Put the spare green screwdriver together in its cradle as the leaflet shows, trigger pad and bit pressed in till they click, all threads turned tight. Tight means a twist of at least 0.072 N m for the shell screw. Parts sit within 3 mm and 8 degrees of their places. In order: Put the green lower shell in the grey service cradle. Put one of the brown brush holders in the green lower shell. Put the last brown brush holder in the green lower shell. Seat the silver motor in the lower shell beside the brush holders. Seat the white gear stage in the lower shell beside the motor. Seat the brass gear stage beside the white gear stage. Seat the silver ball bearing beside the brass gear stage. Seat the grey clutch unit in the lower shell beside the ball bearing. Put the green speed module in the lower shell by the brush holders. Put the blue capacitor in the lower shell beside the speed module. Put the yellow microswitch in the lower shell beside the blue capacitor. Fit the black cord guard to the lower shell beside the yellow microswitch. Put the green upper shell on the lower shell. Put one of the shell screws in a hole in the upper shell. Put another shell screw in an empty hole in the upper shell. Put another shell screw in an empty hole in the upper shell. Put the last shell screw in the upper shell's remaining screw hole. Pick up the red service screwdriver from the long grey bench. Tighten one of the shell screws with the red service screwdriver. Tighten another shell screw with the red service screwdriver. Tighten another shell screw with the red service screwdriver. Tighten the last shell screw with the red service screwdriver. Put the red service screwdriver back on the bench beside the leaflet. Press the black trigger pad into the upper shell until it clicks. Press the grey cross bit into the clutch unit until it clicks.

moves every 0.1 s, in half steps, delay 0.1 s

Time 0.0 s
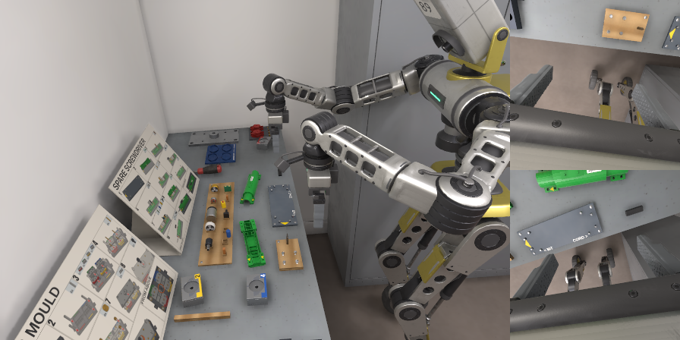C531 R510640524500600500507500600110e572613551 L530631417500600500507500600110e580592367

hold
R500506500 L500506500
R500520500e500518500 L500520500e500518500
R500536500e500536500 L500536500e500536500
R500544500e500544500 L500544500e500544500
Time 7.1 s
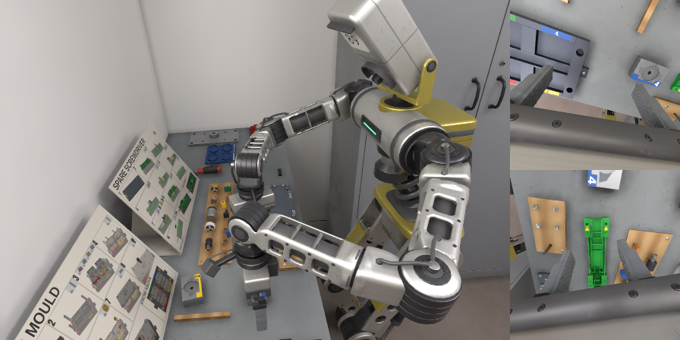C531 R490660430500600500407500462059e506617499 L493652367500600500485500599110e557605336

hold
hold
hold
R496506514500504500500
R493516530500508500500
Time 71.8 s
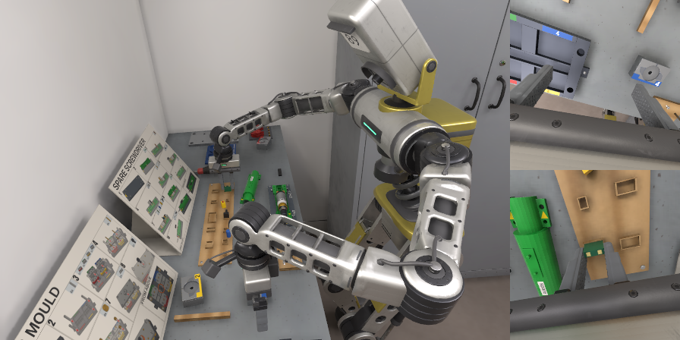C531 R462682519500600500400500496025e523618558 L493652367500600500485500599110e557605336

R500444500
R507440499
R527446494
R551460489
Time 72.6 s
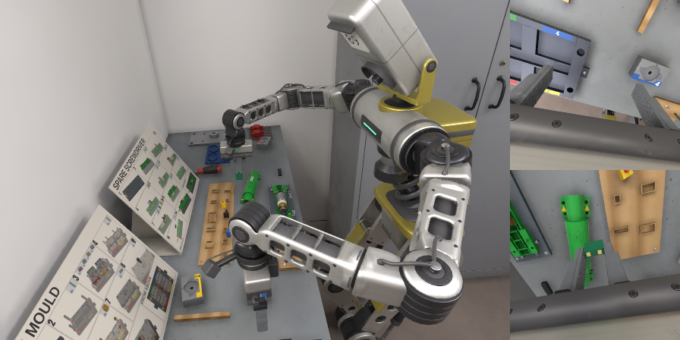C531 R477666516499600500400499496025e530612566 L493652367500600500485500599110e557605336

R599500478
R599502478
R592506479
R582512482e520492513
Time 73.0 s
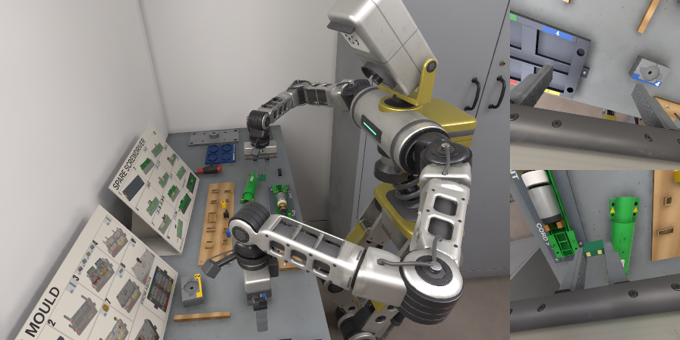C531 R498666511499600500400499496025e537611573 L493652367500600500485500599110e557605336

R556528487
R531542494
R512548497
R503542499
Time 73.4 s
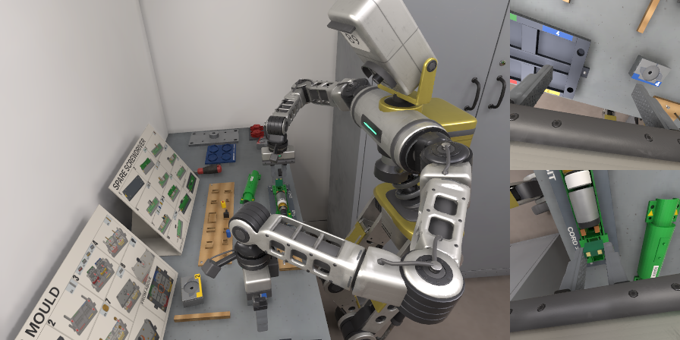C531 R511670509499600500400499496025e541611574 L493652367500600500485500599110e557604336

R500526500
hold
hold
hold
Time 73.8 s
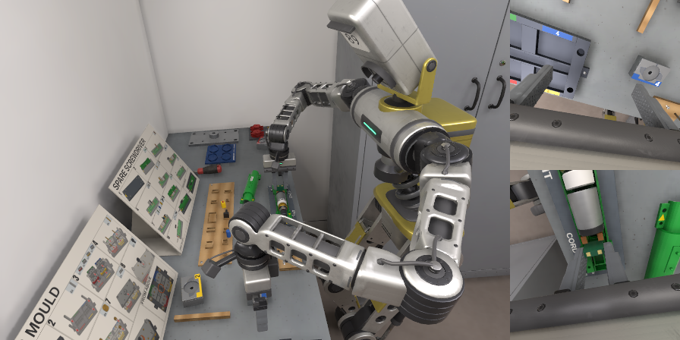C531 R512677508500600500400500496025e541613574 L493652367500600500485500599110e557604336

hold
R497502501
R497508501
R500514500
R502514501
R500514500498500499500
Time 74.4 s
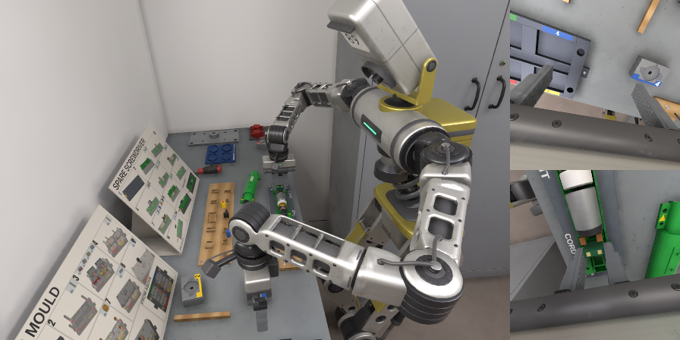C531 R511679509500600500400500496025e541614574 L493652367500600500485500599110e557604336

hold
hold
hold
R500500500500500500510
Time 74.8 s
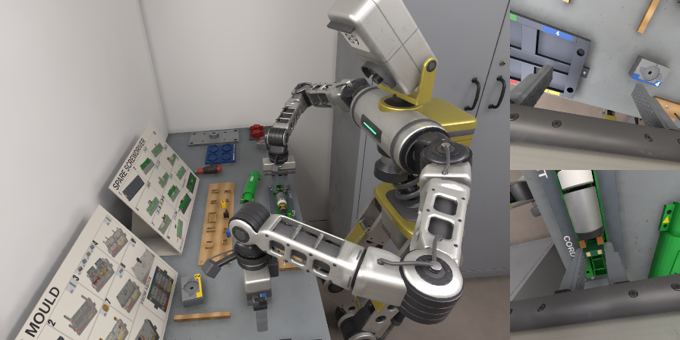C531 R511681509500600499400500496025e541614574 L493652367500600500485500599110e557604336

R500500500500500500509
hold
hold
hold
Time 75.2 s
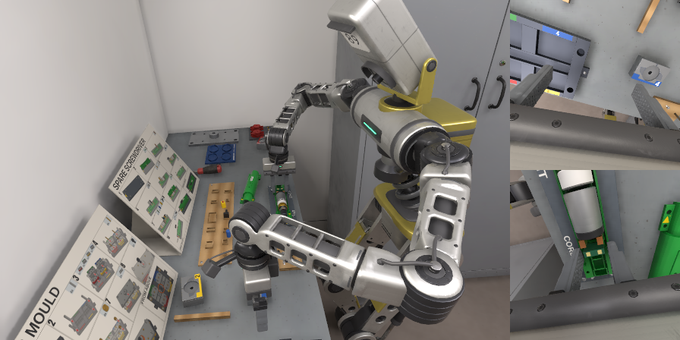C531 R511681509500600499400500496034e541614574 L493652367500600500485500599110e557604336

hold
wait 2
R500482500
R499462497
R491450490
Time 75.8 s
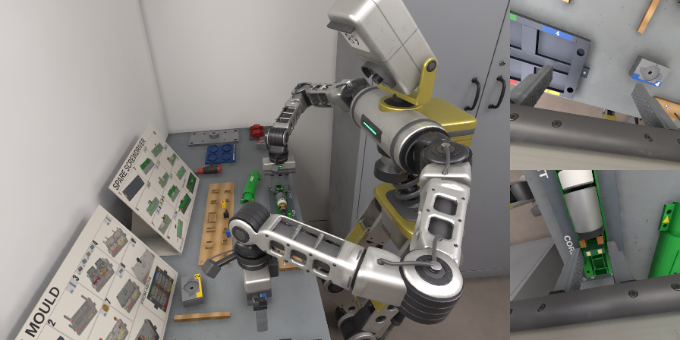C531 R511679509500600499400500496034e541614574 L493652367500600500485500599110e557605336

R480450476500500500493
R460468452
R442488433
R433500425
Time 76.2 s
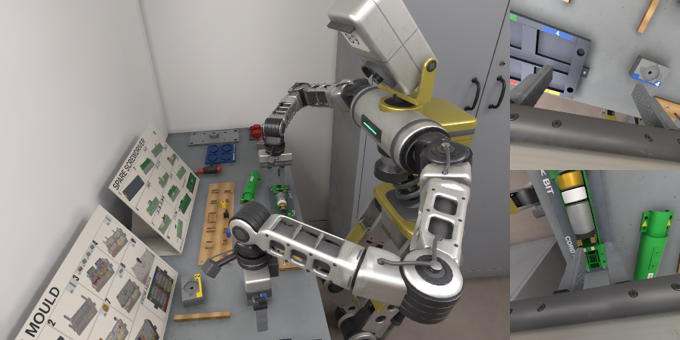C531 R507670503500600499400500496027e535614570 L493652367500600500485500599110e557604336

R432500422502500501500
R433500423e435512419
R432500422
R432500422
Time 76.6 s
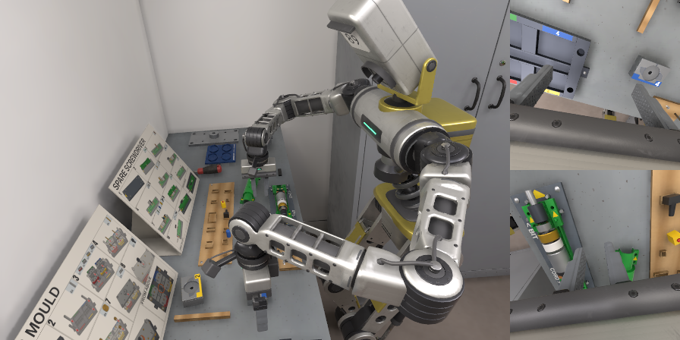C531 R492670487500600500400500496027e520619553 L493652367500600500485500599110e557605336

R433500423
R433500423
R433502423
R438506431
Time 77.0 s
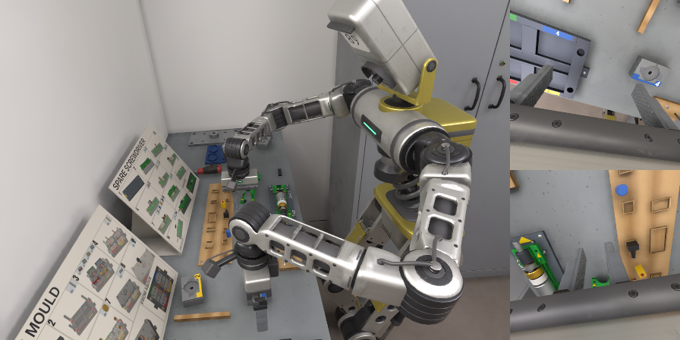C531 R478670470501600500400501496027e510620534 L493652367500600500485500599110e557605336

R451512443
R471526467
R488536488
R497526501
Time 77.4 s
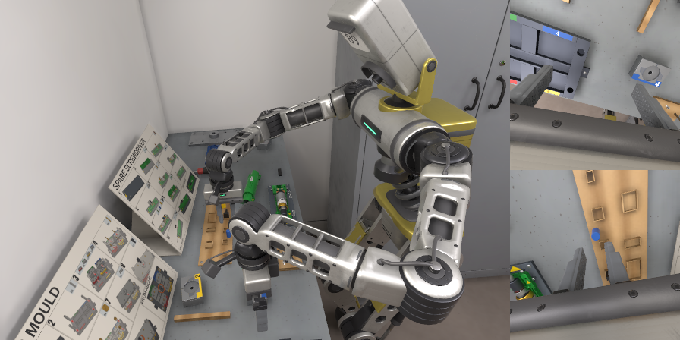C531 R468672458500600500400500496027e506619519 L493652367500600500485500599110e557605336

hold
R500500500500500500500
hold
hold
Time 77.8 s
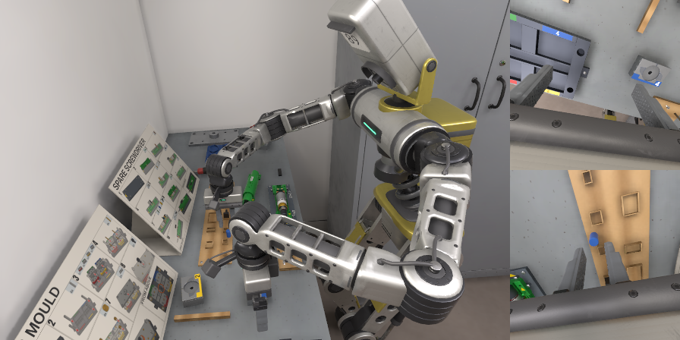C531 R467676458500600500400500496027e507621519 L493652367500600500485500599110e557605336

R501512498
R501524494
R501530494
R499526497
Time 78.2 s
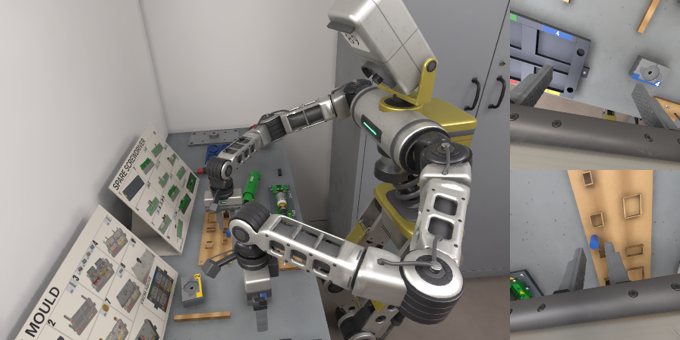C531 R467678457500600500400500496027e507622518 L493652367500600500485500599110e557605336

R500516500
hold
hold
R500500500500500500483
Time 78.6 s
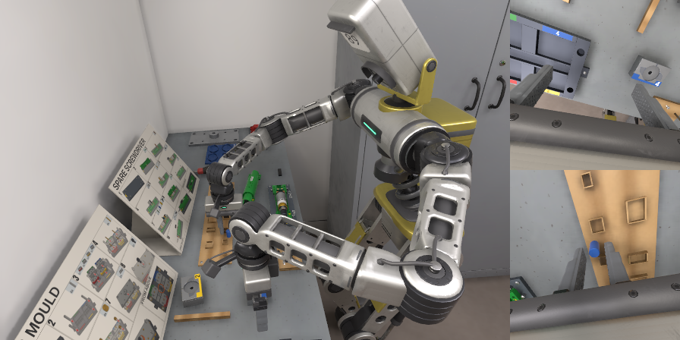C531 R467682457500600500400500496027e507623517 L493652367500600500485500599110e557605336

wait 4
R500500500500500500497
R500500500500500500497
R500500500500500500497
R500500500500500500497
R500496500500500500497
R500480500500500500497
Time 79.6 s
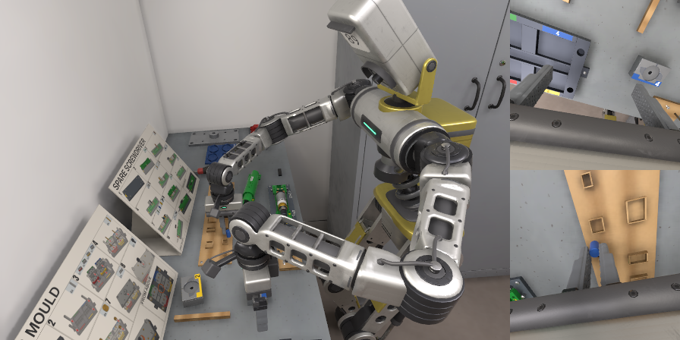C531 R467682457500600500400500496013e507623517 L493652367500600500485500599110e557605336

R500460500500500500497
R501442503500500500497e490470509
R505434509500500500497
R522446529500500500497
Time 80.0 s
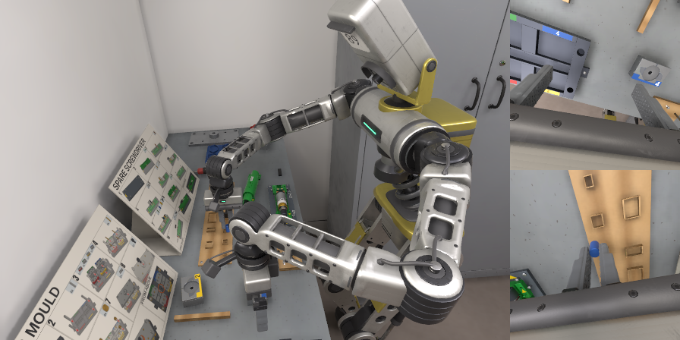C531 R467674457500600500400500496013e506620518 L493652367500600500485500599110e557605336

R543466552500500500497
R557484573500500500497
R565496581501500498497
R570502585501502498497
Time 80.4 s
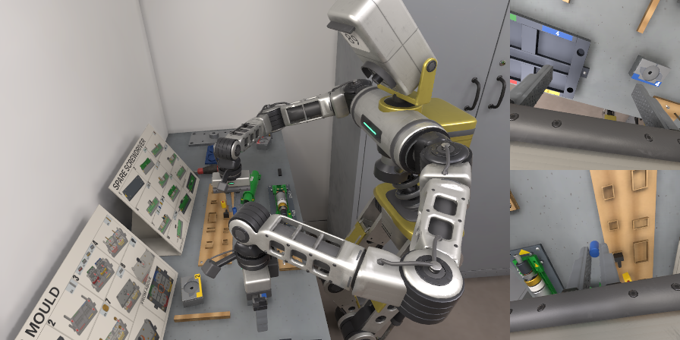C531 R475666467499600500400499496013e508618531 L493652367500600500485500599110e557605336

R570502585501500498497
R569502587501500498497
R569502587
R570502585
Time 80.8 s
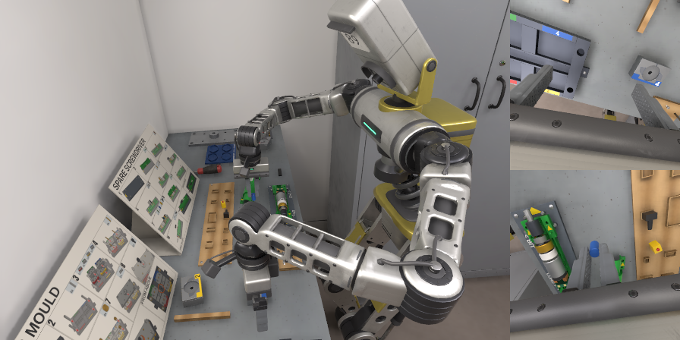C531 R490666485500600500400500496013e518618551 L493652367500600500485500599110e557605336

R570500585500500500497
R567502582
R561508575501500498497
R544526554
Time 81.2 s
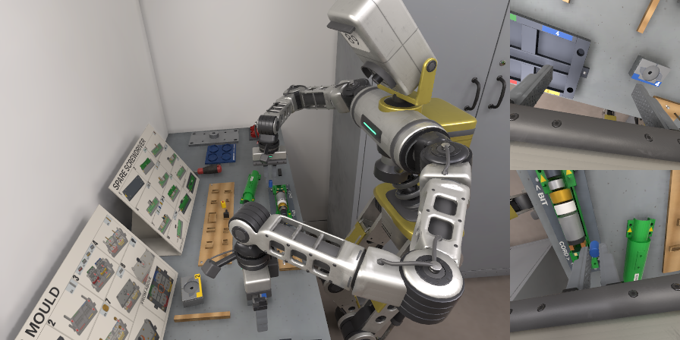C531 R505666503499600500400499496013e534614570 L493652367500600500485500599110e557605336

R525542533
R511550514500500500497
R503546503
R500528500500500500497
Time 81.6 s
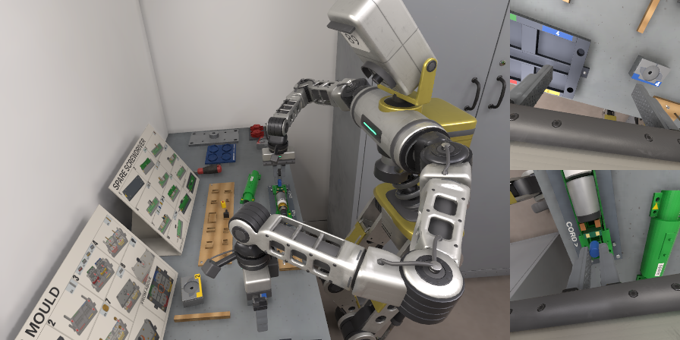C531 R511674512500600500400500496013e543611576 L493652367500600500485500599110e557605336

hold
hold
hold
R498500499
R498502499
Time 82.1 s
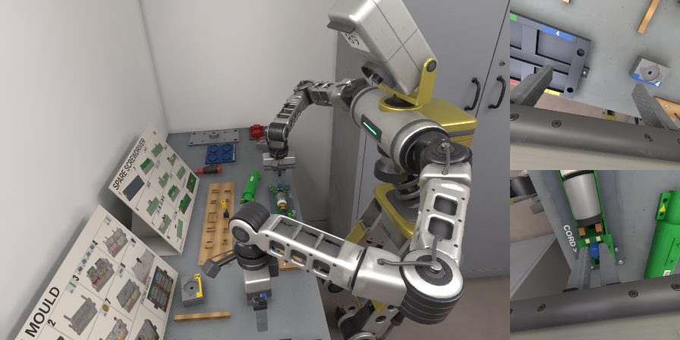C531 R511677512500600500400500496013e543613576 L493652367500600500485500599110e557605336

R498508499
R500512500498500499497
R500514500498500499497
R500514500500500500497
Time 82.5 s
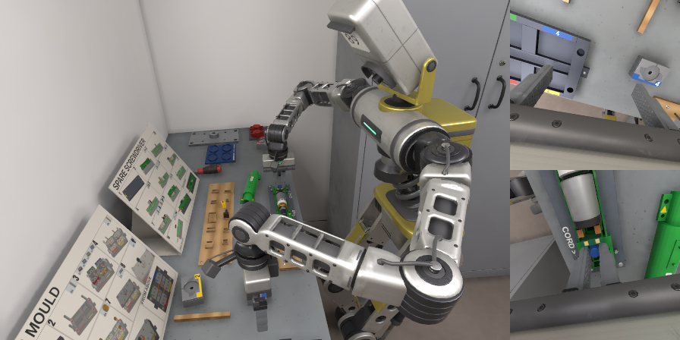C531 R511679511500600500400500496013e543613575 L493652367500600500485500599110e557605336

hold
hold
R500500500500500500497
R500500500500500500497
R500500500500500500509
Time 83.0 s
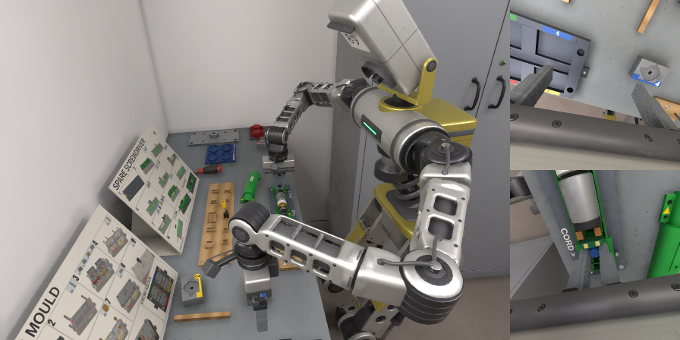C531 R511680511500600500400500496013e543614575 L493652367500600500485500599110e557605336

hold
hold
hold
hold
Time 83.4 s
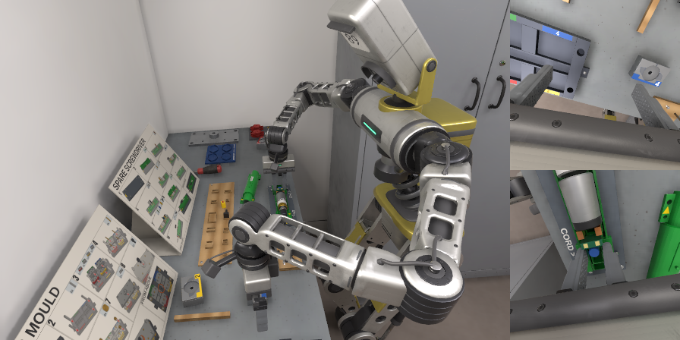C531 R511680511500600500400500496022e543614575 L493652367500600500485500599110e557605336

hold
hold
hold
R500482500
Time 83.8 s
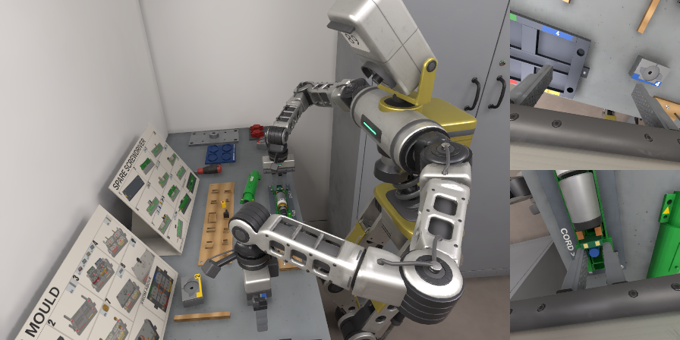C531 R511680511500600500400500496022e543614575 L493652367500600500485500599110e557605336

R498464499
R486452496500498500500
R471452492500494500505e479486493
R444468484500490500500
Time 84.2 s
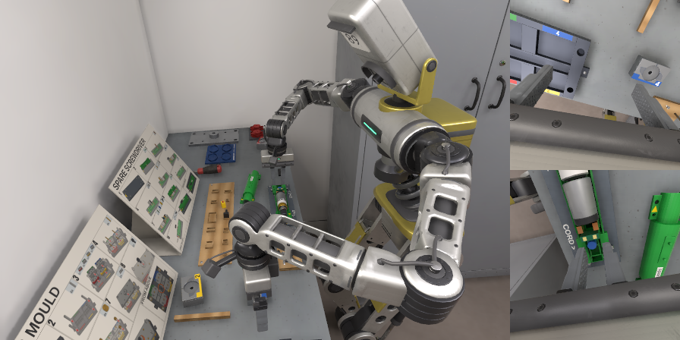C531 R509673511500600500400500495022e543612575 L493652367500600500485500599110e557605336

R418488477500484500500
R406498474500482500500
R402500474500482500500
R402500474500482500500
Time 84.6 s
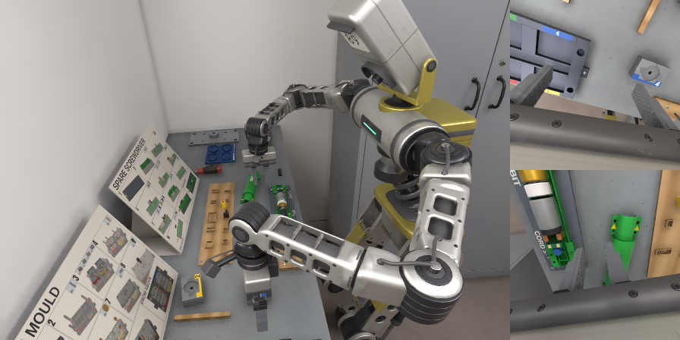C531 R492670506501600500401501484027e533614568 L493652367500600500485500599110e557605336

R403500473501482503500
R403500473501484503500
R404502475499484502500
R416506478499484502500
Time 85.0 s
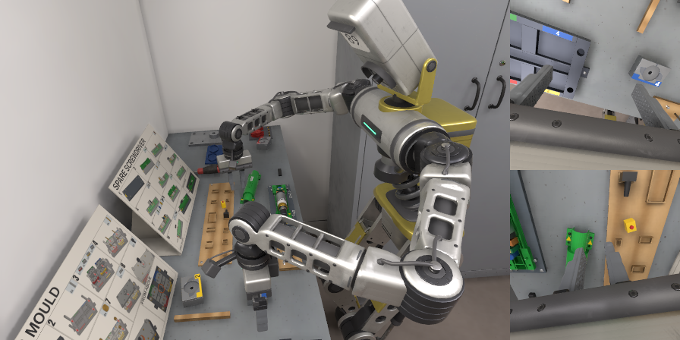C531 R471670501501600500404501472027e521616556 L493652367500600500485500599110e557605336

R431514483501488503500
R459526489501492503500
R484534497
R497526501
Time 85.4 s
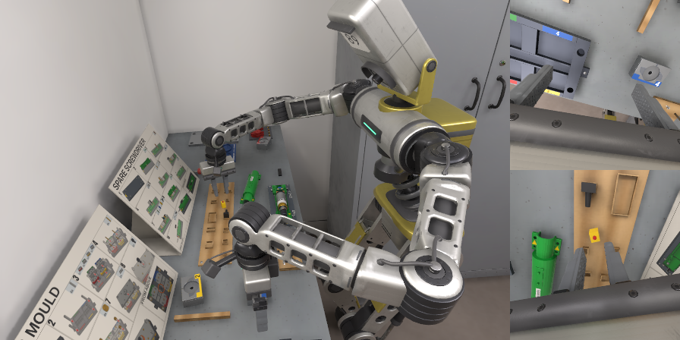C531 R459674497500600500407500464027e514617545 L493652367500600500485500599110e557605336

hold
hold
hold
R501514498
R501528498
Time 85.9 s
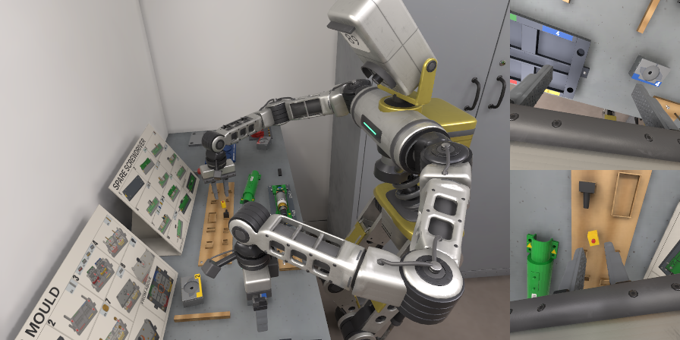C531 R459676497500600500407500464027e514619544 L493652367500600500485500599110e557605336

R501534498e500506496
R501530498
R501518498
hold
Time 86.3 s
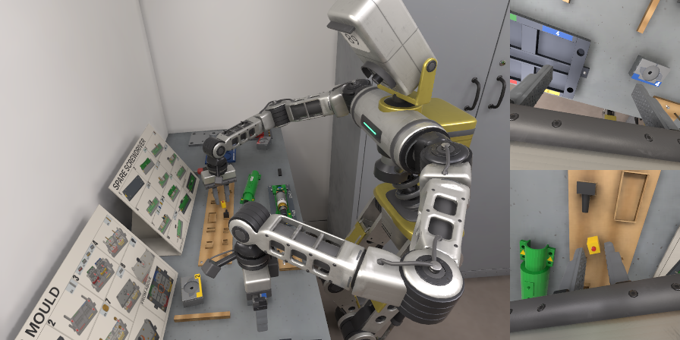C531 R459681497500600500407500464027e514620544 L493652367500600500485500599110e557605336

hold
R500500500500500500483
hold
hold
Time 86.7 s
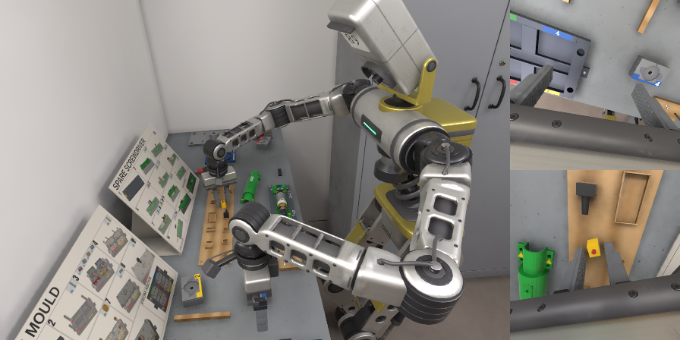C531 R459683497500600500407500464018e514621543 L493652367500600500485500599110e557605336

hold
hold
R500500500501500498497
R500500500501500498506
R500500500500500500500
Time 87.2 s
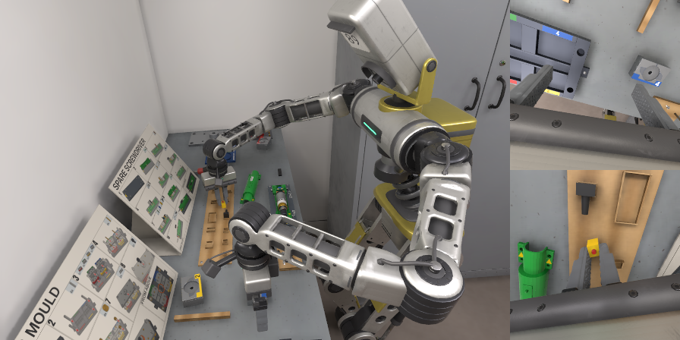C531 R459683497500600500407500464013e514620543 L493652367500600500485500599110e557605336

hold
hold
hold
R499482502
R499460502
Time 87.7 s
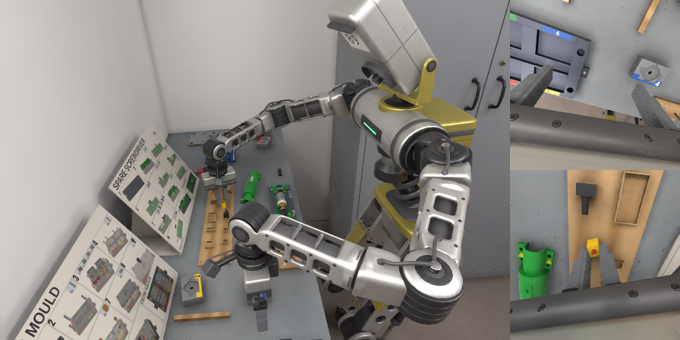C531 R459683497500600500407500464013e514620543 L493652367500600500485500599110e557605336

R502442501
R508436501500502500500
R532446512500506500500
R558464523500510500500
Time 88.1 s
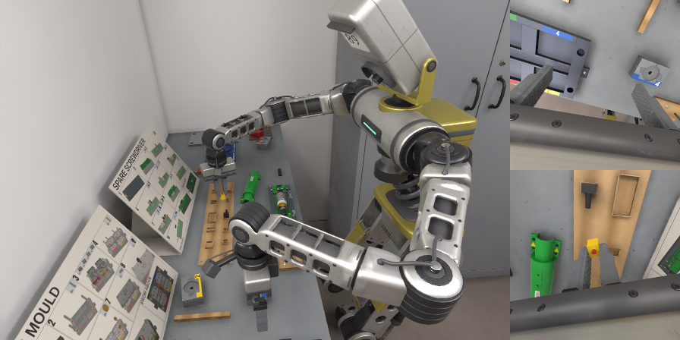C531 R460672497500600500407500464013e514617545 L493652367500600500485500599110e557605336

R580482531499514497500
R593494536499518497500
R599500539501518498500
R601502538500518500500
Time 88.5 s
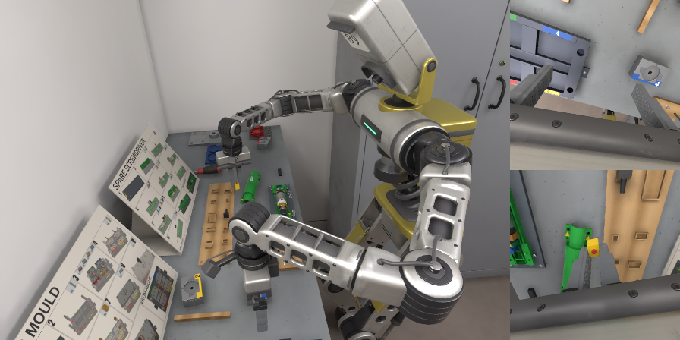C531 R475667503500600500403500474013e522615558 L493652367500600500485500599110e557605336

R601502538501518498500
R599502539499518497500
R595502537499518497500
R588508534501516498500
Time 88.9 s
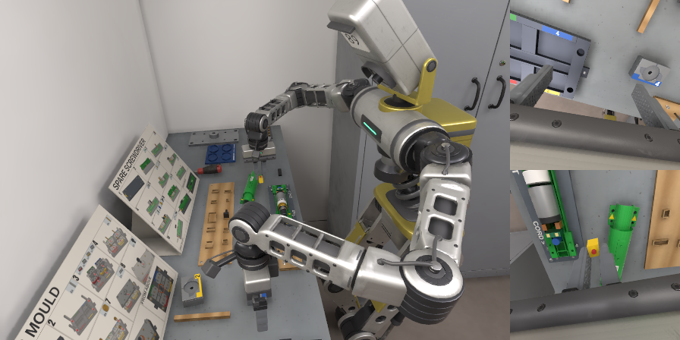C531 R497667512500600500401500487013e537612572 L493652367500600500485500599110e557605336

R562526523500512500500
R534544513
R513550506
R504544502
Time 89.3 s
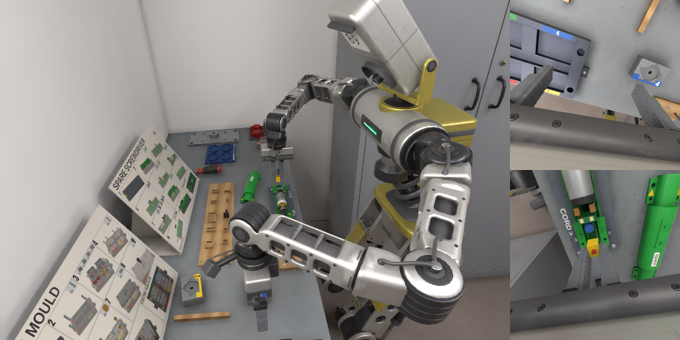C531 R510672517500600500400500496013e547608578 L493652367500600500485500599110e557605336

R501528498500502500500
hold
R500500500500500500500
hold
